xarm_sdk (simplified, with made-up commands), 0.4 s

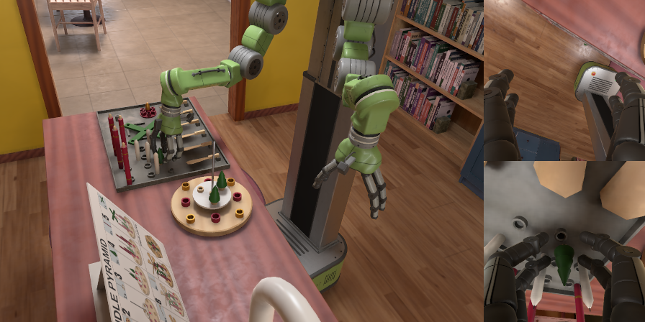R 522 -99 40, 21 3 -98, -14 99 0, 38, tips 18 -27 147, 18 27 146, -18 27 147, -18 -27 146. L 332 498 237, 1 0 -100, 27 -96 0, 126, tips 18 74 147, 18 -74 147, -18 -74 147, -18 74 147. Base. Camera 965 945 879, -47 -64 -61, -83 56 4
right.set_servo_cartesian([522.1, -98.8, 39.6, -180.0, 12.5, -171.7])
right.set_gripper_position(257)
right.move_thumb(18.4, -26.7, 146.6)
right.move_index(18.4, 27.3, 146.5)
right.move_middle(-18.4, 26.9, 146.7)
right.move_ring(-18.4, -27.5, 146.4)
left.set_servo_cartesian([332.2, 498.4, 237.0, -180.0, -0.4, 15.9])
left.set_gripper_position(850)
left.move_thumb(18.4, 74.0, 146.6)
left.move_index(18.4, -74.1, 146.5)
left.move_middle(-18.4, -74.1, 146.5)
left.move_ring(-18.4, 74.1, 146.5)
base.move(0.0, 0.0, 0.0)

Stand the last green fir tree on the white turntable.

right.set_servo_cartesian([522.1, -98.7, 36.8, -180.0, 12.7, -171.7])
right.set_gripper_position(258)
right.move_middle(-18.4, 17.9, 146.7)
right.move_ring(-18.4, -18.5, 146.4)
left.set_servo_cartesian([331.8, 498.3, 237.2, -180.0, -0.4, 15.9])
base.move(0.1, 0.1, 0.0)
